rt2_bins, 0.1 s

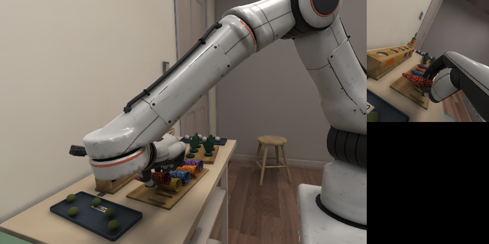R 548 158 843, 21 -44 -87, 7 -89 46, 31, tips 22 40 176, 34 91 177, 9 93 177, -13 57 85, -30 57 76. Base. Camera 227 621 1103, 44 -88 -19, -90 -44 -4

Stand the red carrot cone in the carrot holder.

0 133 122 141 122 138 135 225 128 128 128 128 128 128 128 128 128 128 128 128 128 128 127 128 128 128
